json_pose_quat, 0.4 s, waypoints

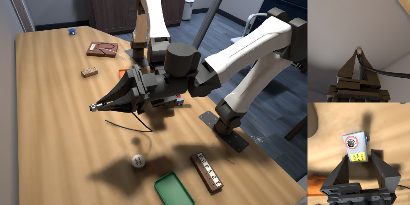R 148 79 19, -14 4 -99, 29 96 0, 66. L 462 160 233, 97 -24 0, 22 88 -42, 13. Camera 558 449 542, -47 -53 -70, -80 59 8
{"right": {"position": [0.148, 0.079, 0.019], "rotation": [0.073, -0.146, -0.986, -0.012], "gripper": 0.066}, "left": {"position": [0.462, 0.160, 0.233], "rotation": [0.669, -0.066, 0.702, -0.234], "gripper": 0.013}}

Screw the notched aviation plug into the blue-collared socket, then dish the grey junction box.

{"right": {"rotation": [0.073, -0.150, -0.986, -0.013], "gripper": 0.034}, "left": {"rotation": [0.668, -0.063, 0.703, -0.236], "gripper": 0.003}}
